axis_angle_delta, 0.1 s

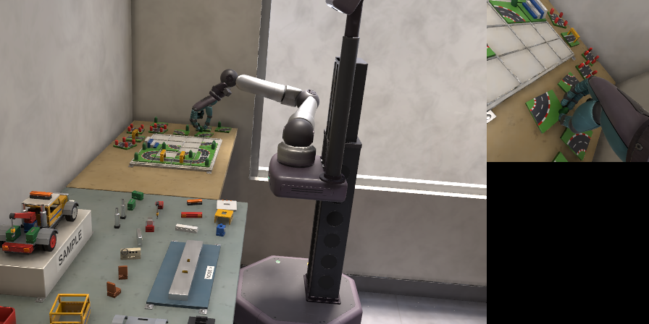R 452 -268 31, 0 0 -100, 95 30 0, 14, tips 15 32 124, 24 61 125, 6 61 125, -10 40 66, -21 39 59. Base. Camera 197 1762 623, 3 -94 -34, -100 -6 6

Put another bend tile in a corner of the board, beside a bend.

position: 0.0 0.0 -0.3; rotation: -0.23 -0.94 -0.25 0.1; gripper: 0.6; thumb: 0.0 0.5 0.0; index: 0.0 -0.4 0.0; middle: 0.0 -0.4 0.0; ring: 0.0 0.0 -0.1; little: 0.0 0.0 0.0
base: 0.0 0.0 0.0
